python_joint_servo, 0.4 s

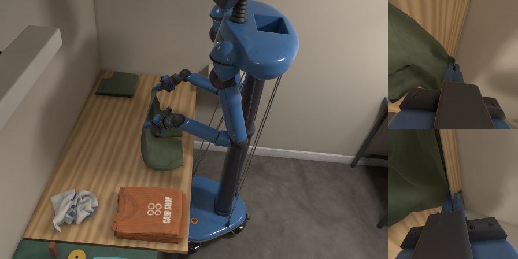R joints 12 -30 132 14 -48 -106, 426 -252 272, 82 0 -57, 57 -1 82, 7. L joints -14 -28 129 12 -45 89, 429 96 272, 77 -34 -54, 57 0 82, 3. Torso joints 841. Base. Camera 235 1459 1479, -4 -75 -66, -99 -4 10
right.servo_j([0.217, -0.528, 2.299, 0.239, -0.837, -1.851])
right.gripper.move(0.007)
left.servo_j([-0.237, -0.486, 2.253, 0.218, -0.784, 1.550])
left.gripper.move(0.003)
torso.move(0.841)
base.move(0.000, 0.000, 0.000)

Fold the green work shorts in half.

right.servo_j([0.224, -0.531, 2.303, 0.246, -0.838, -1.861])
right.gripper.move(0.005)
left.servo_j([-0.242, -0.492, 2.258, 0.204, -0.782, 1.562])
left.gripper.move(0.005)
base.move(0.001, 0.001, 0.000)
